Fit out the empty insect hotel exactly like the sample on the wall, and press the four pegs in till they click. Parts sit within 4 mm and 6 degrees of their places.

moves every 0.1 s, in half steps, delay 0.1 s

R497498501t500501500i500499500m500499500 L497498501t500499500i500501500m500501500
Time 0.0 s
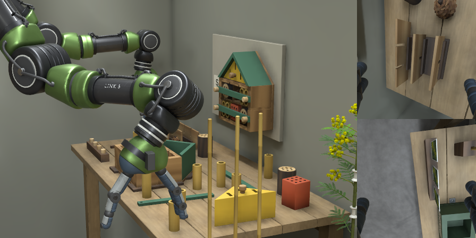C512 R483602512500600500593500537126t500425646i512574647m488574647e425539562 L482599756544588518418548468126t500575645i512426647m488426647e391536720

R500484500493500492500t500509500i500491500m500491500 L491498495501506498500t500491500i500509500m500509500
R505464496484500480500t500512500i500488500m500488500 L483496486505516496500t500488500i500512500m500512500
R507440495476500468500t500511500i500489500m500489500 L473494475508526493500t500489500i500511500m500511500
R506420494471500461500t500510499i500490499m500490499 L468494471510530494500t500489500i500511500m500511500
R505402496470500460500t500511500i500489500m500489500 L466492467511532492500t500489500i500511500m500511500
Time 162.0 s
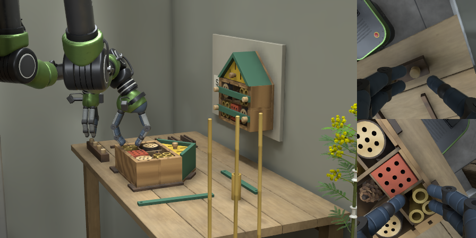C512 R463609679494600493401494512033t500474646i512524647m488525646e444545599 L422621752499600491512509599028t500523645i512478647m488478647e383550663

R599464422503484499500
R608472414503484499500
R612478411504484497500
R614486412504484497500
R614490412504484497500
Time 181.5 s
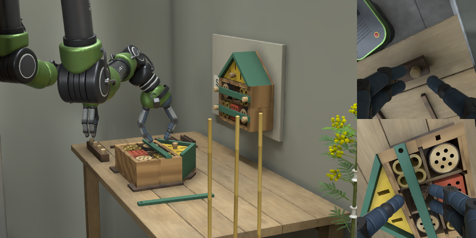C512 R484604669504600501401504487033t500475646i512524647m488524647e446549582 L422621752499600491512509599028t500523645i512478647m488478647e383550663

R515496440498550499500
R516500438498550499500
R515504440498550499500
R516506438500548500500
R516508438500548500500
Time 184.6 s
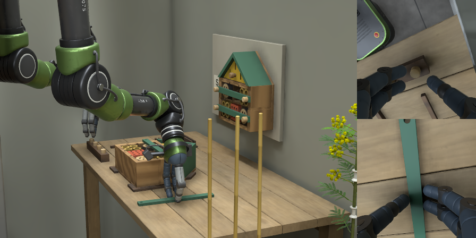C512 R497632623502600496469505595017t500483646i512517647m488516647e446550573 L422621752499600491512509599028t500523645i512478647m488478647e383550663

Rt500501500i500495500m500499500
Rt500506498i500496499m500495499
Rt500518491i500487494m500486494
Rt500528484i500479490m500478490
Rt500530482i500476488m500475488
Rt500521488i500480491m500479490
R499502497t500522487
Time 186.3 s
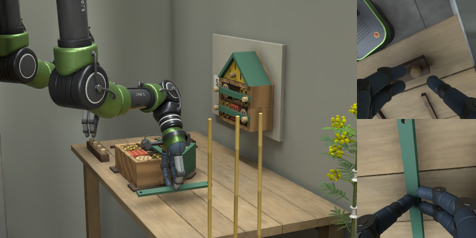C512 R495623625502600495460505591003t500489644i512509644m488509644e444550571 L423621752499600491512509599028t500523645i512478647m488478647e383550663

R470436550500452500500
R470446550500450500500t500527483i500484493m500484493
R469454551500450500500
R467462550500450500500
R469466551502452501500
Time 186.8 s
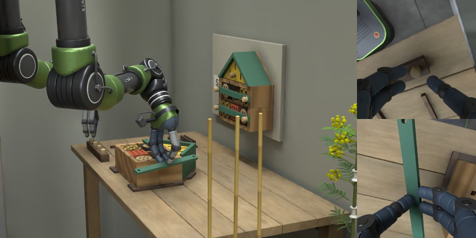C512 R490610635503600496432505573004t500489644i512509644m488509644e443550570 L422621752499600491512509599028t500523645i512478647m488478647e383550663

R469472551502452501500
R469476551502452501500
R469480551500450500500
R469482551500450500500
R469486551500450500500
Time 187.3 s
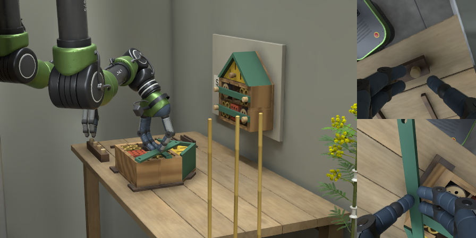C512 R483605645504600497411505546004t500489644i512509644m488509644e444550571 L422621752499600491512509599028t500523645i512478647m488478647e383550663

R467490550502450501500t500528482i500485493
R467494550502450501500
R467498550502452501500
R469500551502452501500
R470504550502452501500
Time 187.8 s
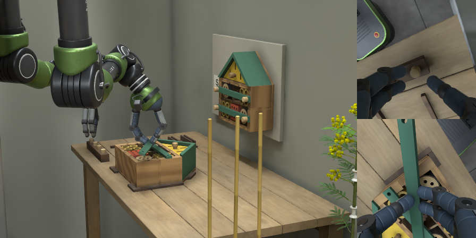C512 R477603656505600499401505512004t500489644i512509644m488509644e444550574 L422621752499600491512509599028t500523645i512478647m488478647e383550663

R470508550500450500500
R471516548500450500500
R471522548502452501500
R474532543502456501500
R479536534502462501500
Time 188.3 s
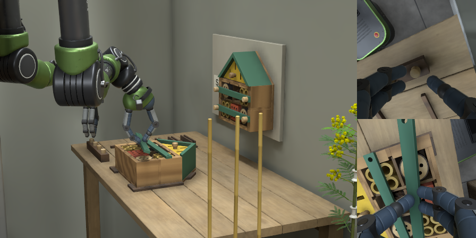C512 R471605667504600500403504478004t500489644i512509644m488509644e444550577 L422621752499600491512509599028t500523645i512478647m488478647e383550663

R484530521502474501500
Rt500528481i500486494m500485494
hold
hold
hold
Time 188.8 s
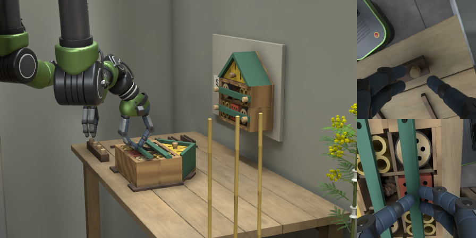C512 R468610672504600501408504461004t500489643i512510644m488510645e444550578 L422621752499600491512509599028t500523645i512478647m488478647e383550663

hold
hold
R499502497
R498506495
R498508495
R500508496
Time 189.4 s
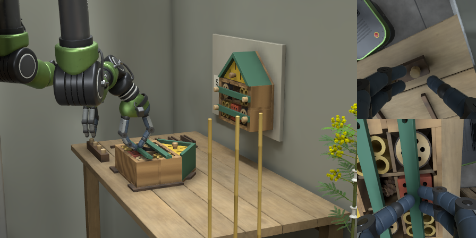C512 R468611671504600501408504461004t500489643i512510644m488510645e444550578 L422621752499600491512509599028t500523645i512478647m488478647e383550663

R499504497t500529480
hold
hold
Rt500516492i500492498m500491497 L498518499t500495500i500505500m500506499
R499500497t500499500i500499500m500499500 L498534499
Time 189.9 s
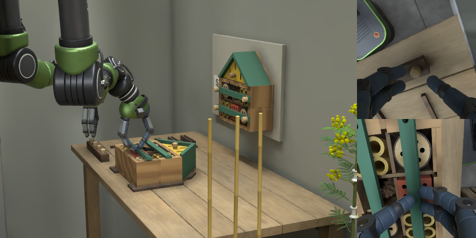C512 R468612671504600502408504462004t500489643i512510645m488511645e444550578 L422621752499600491512509599028t500523645i512478647m488478647e383550663

Rt500498500i500501500m500501500 L498534499t500495500i500505500m500506500
Rt500497500i500502499m500502499 Lt500495500i500505500m500505500
Rt500496500i500504499m500504499 L499506497t500495500i500505500m500505500
Rt500490501i500509500m500510500 Lt500495500i500505500m500505500
R499498497t500482502i500514501m500514501 Lt500495500i500505500m500505500
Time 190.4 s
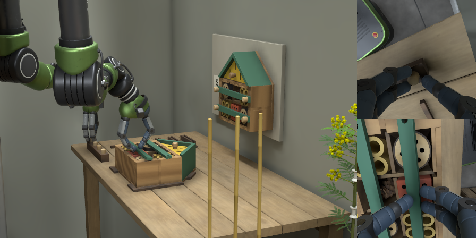C512 R468612671504600501408504461010t500486643i512513644m488514645e443550578 L422625753499600491512509599012t500515645i512486647m488486647e384550664

R499496497t500480502i500512502m500512502 Lt500495500i500505500m500505500
R503482495t500488501m500508501 Lt500499500i500501500m500501500
R507468488500502500500t500497501i500504501m500504501 Lt500495498i500504498m500504498
R526450466500506500500t500503500 Lt500490495i500508496m500508496
R543436444500508500500i500502500 L499498497t500487494i500511495m500511495
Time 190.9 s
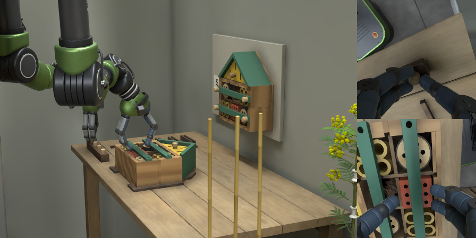C512 R469609670504600502408504462041t500468645i512527646m488527646e444550577 L422625752499600491512509599006t500512645i512488647m488489647e384550664

R563430421500512500500t500502500m500501500 L499488497m500509496
R573428403499514502500 L499474497i500511496m500510496
R579430396499514502500 L499458497
R583432393499514502500 L501446494
R583436393499514502500 L515434474500496500500
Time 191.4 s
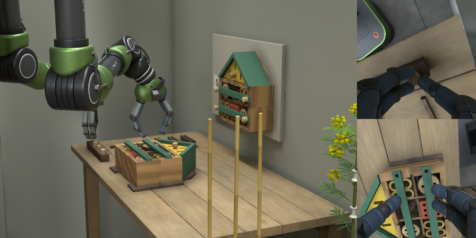C512 R482595654502600501405503470040t500471645i512528646m488528647e442550566 L422622752499600491512509599003t500510644i512489646m488491646e383550663

R586438392497516501500 L532426447500492500500
R585440390498516499500 L548428419500488500500
R586442388498516499500 L560436401500486500500
R586444388500516500500 L566448390500486500500
R588446389499516502500 L569456385500486500500
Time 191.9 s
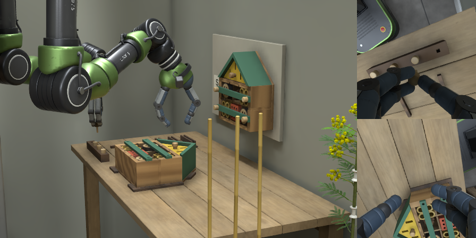C512 R500583633501600501402502480040t500471645i512528646m488528647e437550559 L430608740500600492506508599003t500510644i512489646m488491646e380550657

R590450390497516501500 L570464383498486499500
R589452391497516501500 L571470382498484499500
R586458392498516499500 L572476380498484499500
R579466400498516499500 L572480380498484499500
R557476427 L572488380498486499500i500511495m500508497
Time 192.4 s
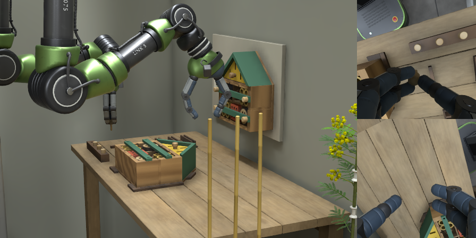C512 R518573611500600501400500491040t500471645i512528646m488528647e435550562 L445601716500600492496508600003t500510644i512489646m488491646e374550655

L570496383498486499500
L560510401497488501500
R500498496 L545520424497490501500
R498500499500500500500 L525520455
hold
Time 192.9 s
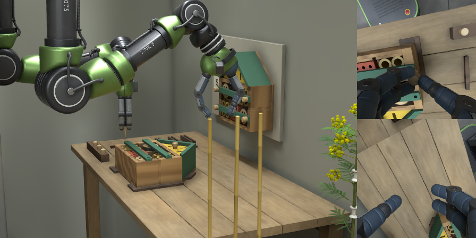C512 R524571604500600500400500495040t500471645i512528646m488528647e436550565 L458602696501600492487508599003t500510644i512490646m488491646e376550659

hold
hold
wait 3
L497500501
R496498500
hold
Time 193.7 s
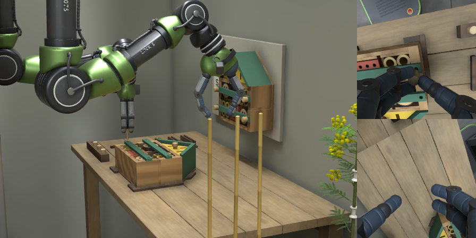C512 R524571604500600500400500495040t500471645i512528646m488528647e436550565 L459603695501600491486509599003t500510644i512490646m488491646e377550660

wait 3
L498500499
L498502499
L498502499499500497500
L498502499
L498504499
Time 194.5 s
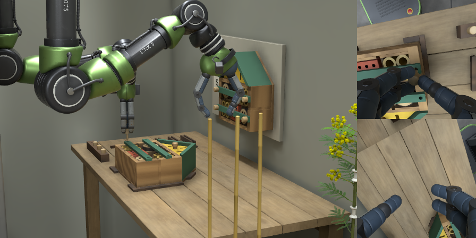C512 R523571604500600500400500495040t500471645i512528646m488528647e436550565 L459604695501600491487509599003t500510644i512490646m488491646e377550660

L498506499
L498508499
L498508499
L498510499
L498510499
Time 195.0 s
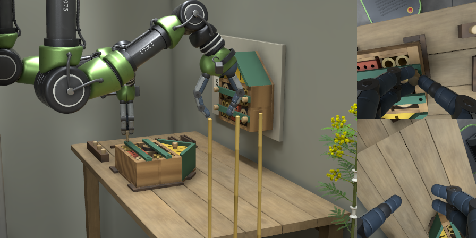C512 R523571604500600500400500495040t500471645i512528646m488528647e436550565 L459605695502600491486509599003t500510644i512490646m488491646e377550660

hold
L498504499
hold
hold
L498500499
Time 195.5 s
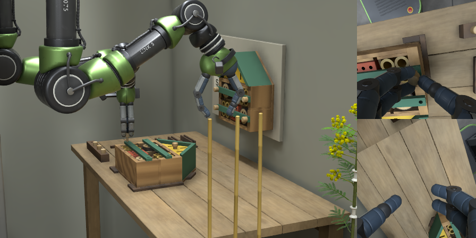C512 R523571604500600500400500495040t500471645i512528646m488528647e436550565 L459606695502600491487509599003t500510644i512490646m488492646e377550660

hold
Lt500486494i500514494m500510496
L498504499t500477487i500521489m500517492
L498510499t500473483i500525486m500520489
L498516499m500521489
L498518499t500474484
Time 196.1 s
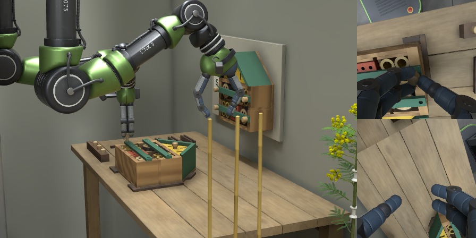C512 R523571604500600500400500495040t500471645i512528646m488528647e436550565 L459607695502600491487509599001t500509644i512490646m488492646e377550660

L497520501t500475485i500526486
L497518501
L497520501
L498522499
hold
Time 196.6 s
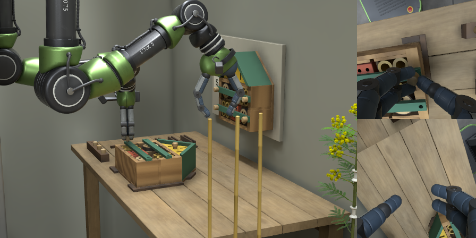C512 R523571604500600500400500495040t500471645i512528646m488528647e436550565 L459609695502600491487510599000t500508643i512490646m488492645e377550660

L498516499
hold
hold
L497508501t500481490i500520491m500515493
L497504501t500493497i500507497m500505498
L498502499t500501500i500499500m500499500
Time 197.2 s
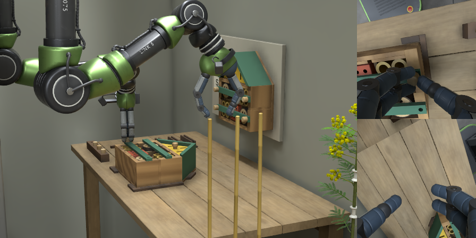C512 R523571604500600500400500495040t500471645i512528646m488528647e436550565 L459611695502600491487510599001t500509643i512490646m488492645e377550660

L498500499t500502500i500498500m500498500
Lt500503500i500497500m500497500
L498496499t500504500i500497500m500496500
L497484498t500511501i500491500m500487501
L494470503500498500500i500491500m500485501
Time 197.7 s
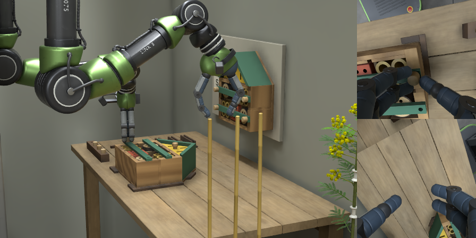C512 R523571604500600500400500495040t500471645i512528646m488528647e436550565 L459611695502600491487510599010t500513644i512485646m488488646e377550660

L478462522500490500500t500508501m500488501
L460464546500478500500t500503501i500497500m500496500
L440482574500466500500i500500501
L426504591502460501500t500501501i500501500m500502500
L418524601502456501500
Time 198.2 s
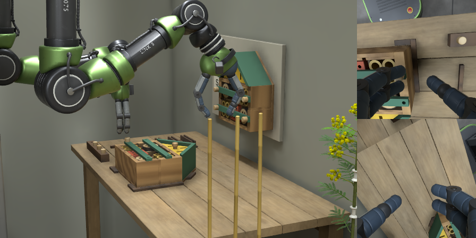C512 R523571604500600500400500495040t500471645i512528646m488528647e436550565 L453605703503600491474510596029t500523645i512477647m488477646e375550659

L414538603502456501500
L415548602502456501500
L420556597502458501500
L433562582502464501500
L449562563502472501500
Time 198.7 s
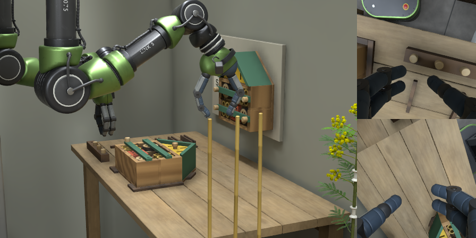C512 R523571604500600500400500495040t500471645i512528646m488528647e436550565 L436613723506600492447510584028t500523646i512478646m488478646e376550656

L468544537502482501500
hold
L493508505
hold
hold
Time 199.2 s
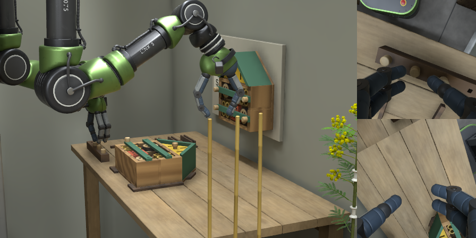C512 R523571604500600500400500495040t500471645i512528646m488528647e436550565 L431620729506600493439509578028t500523646i512478646m488478646e379550658

hold
L499520497t500494500i500505500m500505500
L499538497
L497538496t500494500
L498524499t500494500i500505500m500505500
L498508499502500501500t500494500i500505500m500505500
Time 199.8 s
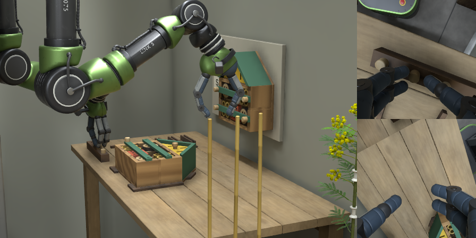C512 R523571604500600500400500495040t500471645i512528646m488528647e436550565 L431625729506600493439509578019t500518646i512482646m488482646e380550658

Lt500495500m500505500
Lt500495500i500505500m500505500
Lt500495500i500505500m500505500
Lt500497500i500499500m500500499
Lt500495498i500503498m500504498
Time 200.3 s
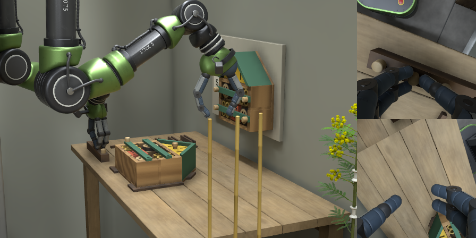C512 R523571604500600500400500495040t500471645i512528646m488528647e436550565 L431625729505600494438508578007t500511646i512487647m488487647e380550659

Lt500491495i500507496m500508496
L499502497t500487493i500511495m500511495
L499490497m500511496
L498476499t500490495i500509497m500511496
L498458499
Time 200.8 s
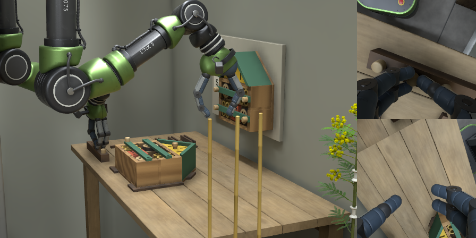C512 R523571604500600500400500495040t500471645i512528646m488528647e436550565 L431626729505600494439508578003t500508644i512490645m488488646e380550659

L502448497500502500500m500512496
L521440482500508500500
L545438465500514500500
L570438450500520500500
L583442439498524499500
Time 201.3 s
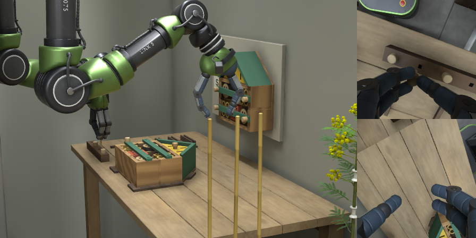C512 R523571604500600500400500495040t500471645i512528646m488528647e436550565 L434616727505600494441508580003t500509644i512490645m488488646e379550658

L593448433498526499500
L595452429498526499500
L597456429498526499500
L597462429498526499500
L597472429498526499500
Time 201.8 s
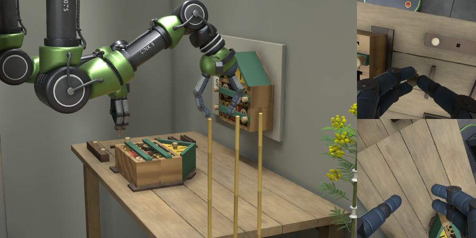C512 R523571604500600500400500495040t500471645i512528646m488528647e436550565 L452605714504600493456508589003t500509644i512490645m488488646e382550661

L594482431498526499500
L579498441498522499500
L559510455498518499500
L534514473
hold
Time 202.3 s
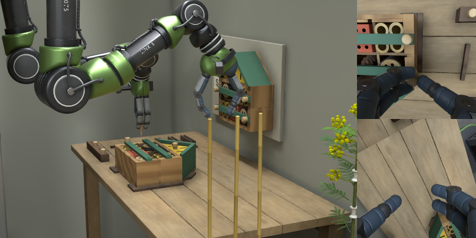C512 R523571604500600500400500495040t500471645i512528646m488528647e436550565 L470603702502600492471508595003t500509644i512490645m488488646e391550664

L502502497500502500500
hold
hold
Lt500490496i500507498m500512495
L500500500498500499500
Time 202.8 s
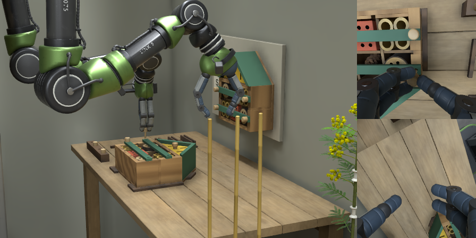C512 R523571604500600500400500495040t500471645i512528646m488528647e436550565 L472604701502600492474508596003t500509644i512490645m488488646e393550664

L499502502497500498500
L499504502
L497506501
L497508501
L498510499
